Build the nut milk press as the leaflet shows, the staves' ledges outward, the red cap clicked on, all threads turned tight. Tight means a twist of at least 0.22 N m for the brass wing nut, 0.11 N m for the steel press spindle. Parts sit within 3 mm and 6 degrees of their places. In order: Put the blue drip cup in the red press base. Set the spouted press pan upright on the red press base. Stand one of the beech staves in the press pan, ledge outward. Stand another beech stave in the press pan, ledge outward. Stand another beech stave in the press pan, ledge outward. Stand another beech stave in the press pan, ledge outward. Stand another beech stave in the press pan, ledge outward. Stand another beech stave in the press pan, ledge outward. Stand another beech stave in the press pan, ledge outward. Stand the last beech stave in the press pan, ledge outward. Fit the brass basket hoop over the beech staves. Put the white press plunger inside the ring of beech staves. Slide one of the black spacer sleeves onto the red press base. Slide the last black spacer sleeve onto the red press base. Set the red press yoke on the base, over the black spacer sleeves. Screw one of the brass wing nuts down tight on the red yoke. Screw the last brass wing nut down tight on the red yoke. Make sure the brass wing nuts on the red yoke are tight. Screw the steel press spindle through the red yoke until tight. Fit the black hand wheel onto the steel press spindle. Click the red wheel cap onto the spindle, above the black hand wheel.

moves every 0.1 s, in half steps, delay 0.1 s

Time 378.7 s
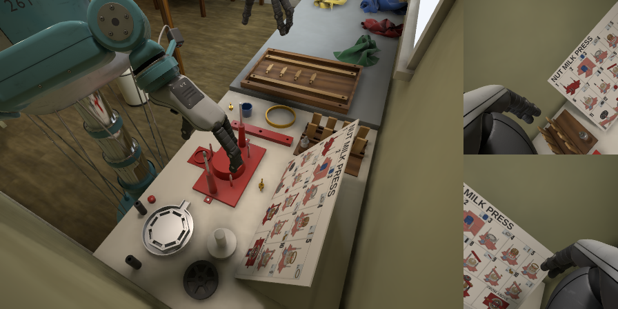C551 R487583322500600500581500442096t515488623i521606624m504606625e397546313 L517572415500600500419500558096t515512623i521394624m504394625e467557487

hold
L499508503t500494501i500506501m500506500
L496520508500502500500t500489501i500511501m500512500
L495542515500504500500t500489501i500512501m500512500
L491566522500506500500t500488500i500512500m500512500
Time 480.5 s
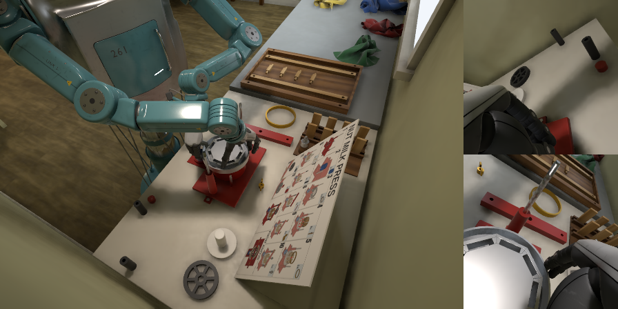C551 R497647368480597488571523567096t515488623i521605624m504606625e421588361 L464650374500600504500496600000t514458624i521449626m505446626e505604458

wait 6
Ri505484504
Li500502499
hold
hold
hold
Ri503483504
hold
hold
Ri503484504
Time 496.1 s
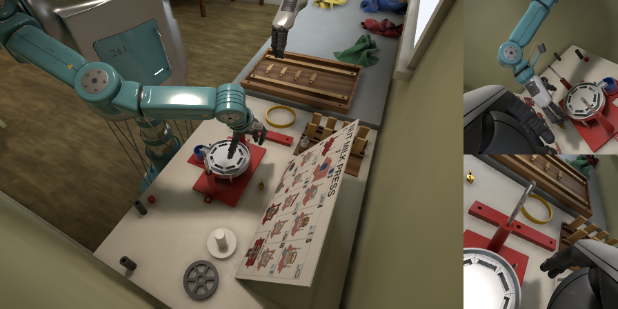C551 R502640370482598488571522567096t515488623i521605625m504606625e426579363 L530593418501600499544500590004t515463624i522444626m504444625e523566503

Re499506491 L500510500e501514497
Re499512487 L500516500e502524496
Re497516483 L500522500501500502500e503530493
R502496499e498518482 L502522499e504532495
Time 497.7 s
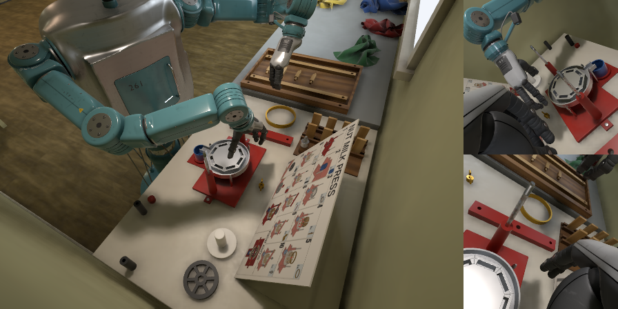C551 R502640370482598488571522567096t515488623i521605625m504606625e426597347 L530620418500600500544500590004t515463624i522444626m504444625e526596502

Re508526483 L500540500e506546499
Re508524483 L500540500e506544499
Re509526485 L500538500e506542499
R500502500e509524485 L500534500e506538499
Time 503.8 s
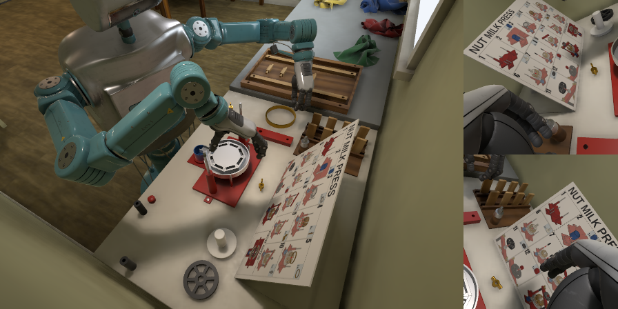C551 R496616347486599503598515490096t515488623i521605625m504606625e418598327 L548638414489599497469499595019t515470624i522436626m504436625e528617503

R477492423495584494500e474482484 L565500488493422507500
R478502425494582495500e480484490 L565500488492422506500
R480512424495582496500 L565500488489422505500
R480518424495582496500 L564502486489422505500
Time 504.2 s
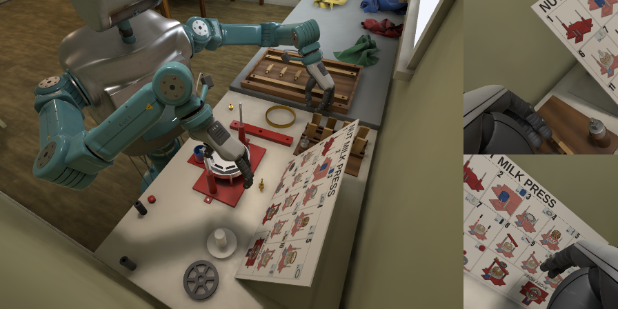C551 R492613330494600507575509435096t515488623i521605625m504606625e412594324 L562638411488598485422500563019t515470624i522436626m504436625e530619498

R478524425493582497500e498478501 L562504487491422504500
R479528426492580499500e499456506 L561506486490420503500
R481526432492574499500e508458511 L561510486490420500500
R485522444493562500500e516472516 L561514486489422498500
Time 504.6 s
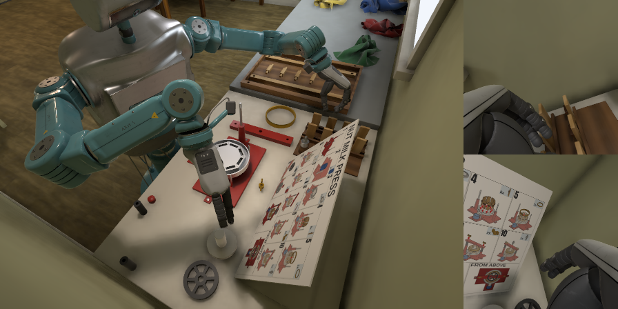C551 R487618314500600504525504403096t515488623i521605625m504606625e412590324 L576639407496596472400499510019t515470624i522436626m504436625e532623487

R490516458496544501500e515484514 L560520484489422495500
R494508475497528500500 L560522484491422494500
R497504490 L557524484491422494500
R499504496498504501500 L556524482493424493500
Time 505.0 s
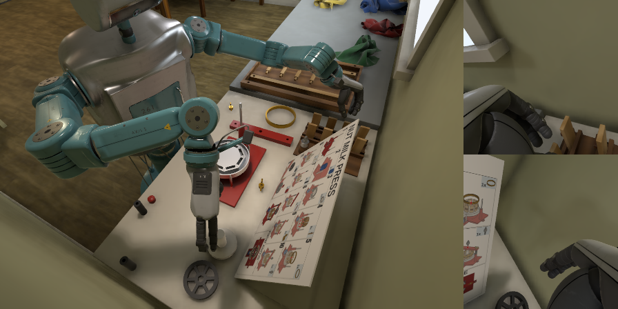C551 R485622305501600501490501401096t515488623i521605625m504606625e415586327 L590642404516593468411499454019t515470624i522436626m504436625e533626470

R500502500 L552522483494432492500
L543518484495442494500
L529512489498460494500
L517508493499476496500
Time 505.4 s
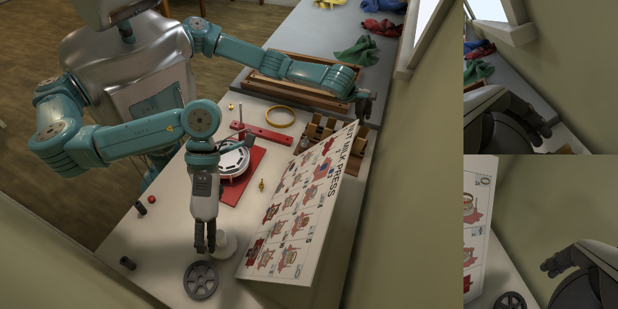C551 R485622304500600500488500401096t515488623i521605625m504606625e415586327 L602646401534591476444499417019t515470624i522436626m504436625e531623449

L508504497500488497500
hold
hold
hold
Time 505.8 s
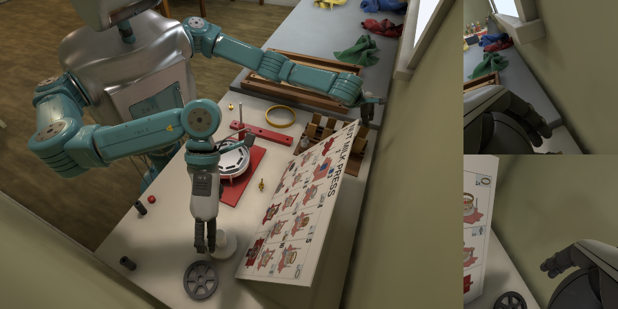C551 R485622304500600500488500401096t515488623i521605625m504606625e415586327 L605647401539590480454500411019t515470624i522436626m504436625e529620443

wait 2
L500506500
L499512498
L497520500498502501500
L497526500
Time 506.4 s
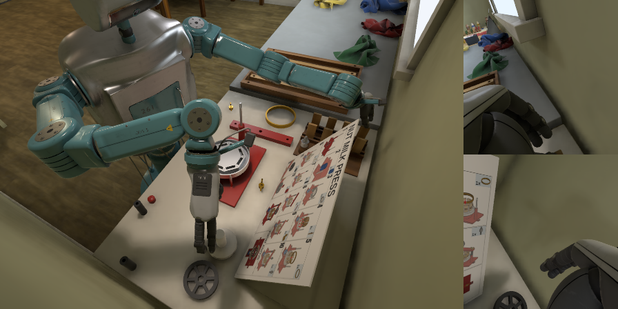C551 R485622304500600500488500401096t515488623i521605625m504606625e415586327 L605648400539590480454500411019t515470624i522436626m504436625e529621443

L498530501500502500500
L500528500
L500520500
L500510500
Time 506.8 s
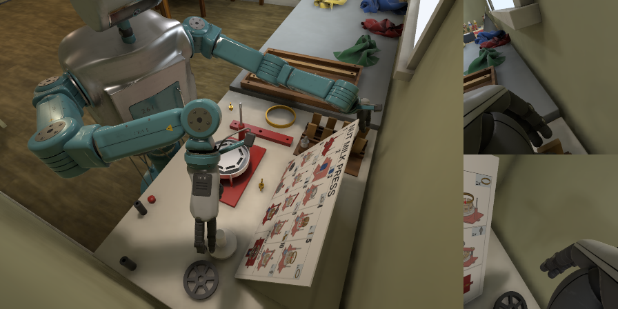C551 R485622304500600500488500401096t515488623i521605625m504606625e415586327 L604654400538590479453500412019t515470624i522436626m504436625e528624444

hold
hold
Lt500497500i499504500m500502500
Lt500495500i499506500m500505500
Li500506500
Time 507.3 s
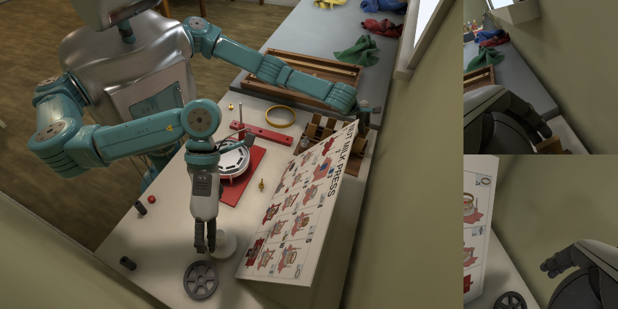C551 R485622304500600500488500401096t515488623i521605625m504606625e415586327 L604655400538590479453500412018t515469624i521437626m504436625e528625444

Lt500496500i500506500m500505500
Lt500496500i500506500m500505500
Lt500496500i500507499m500505500
Lt500501500i500502499m500505500
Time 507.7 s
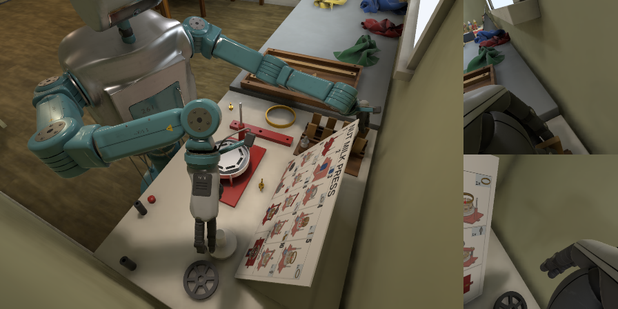C551 R485622304500600500488500401096t515488623i521605625m504606625e415586327 L604655400538590479453500412007t515465625i521444626m504442625e528624444

Lt500496498i500504498m500500499
Lt501490497i499506498m500501499
Lt502484495i499509497m500501498
Lm500503498
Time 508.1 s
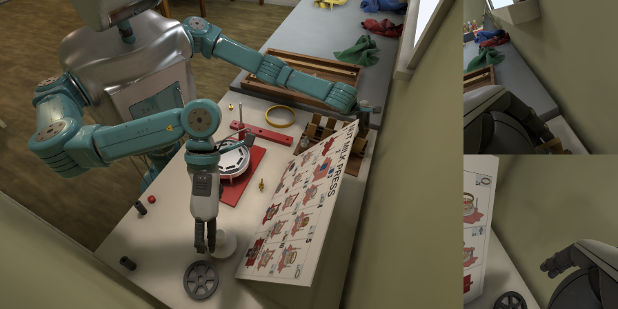C551 R485622304500600500488500401096t515488623i521605625m504606625e415586327 L604655400538590479453500412005t515465624i521446626m504444625e528624444

Li499510496m500504498
hold
hold
L499490498
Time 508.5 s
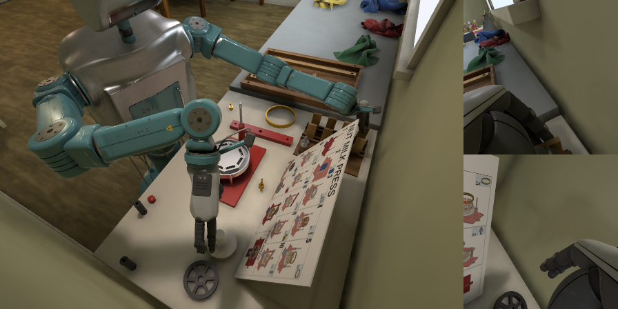C551 R485622304500600500488500401096t515488623i521605625m504606625e415586327 L604655400538590479453500412003t515463624i521446626m504444625e528624444

L500476500
L500452500e508474501
L500430500e511464502
L494412499500506500500e512460503
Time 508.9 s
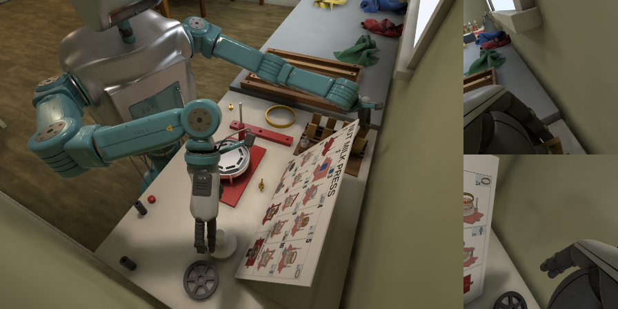C551 R485622304500600500488500401096t515488623i521605625m504606625e415586327 L604650400538590479453500412003t515463624i520446626m504444625e529622444

L489406498501512502500e510466510
L476420498501528502500e513486532
L462444495502544499500e516508557
L448470496503560498500
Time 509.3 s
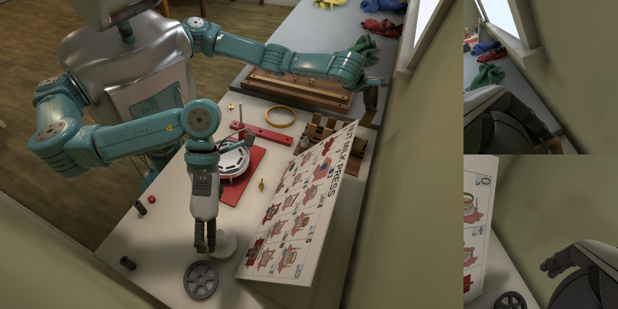C551 R485622304500600500488500401096t515488623i521605625m504606625e415586327 L601632400536590475443500418003t515463624i520446626m504444625e532616447

L437488494504572499500
L431498493504580499500
L430502491502582499500
L431502490502582499500e498512586
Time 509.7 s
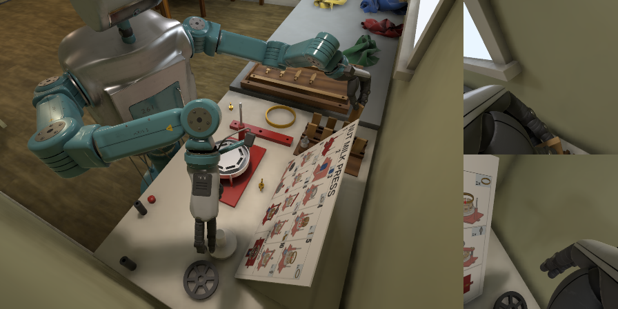C551 R485622304500600500488500401096t515488623i521605625m504606625e415586327 L588628398522591464411503455003t515463624i520446626m504444625e534622464

L430500489502582499500
L430500489500582497500
L429502487500584497500
L431502486500584497500
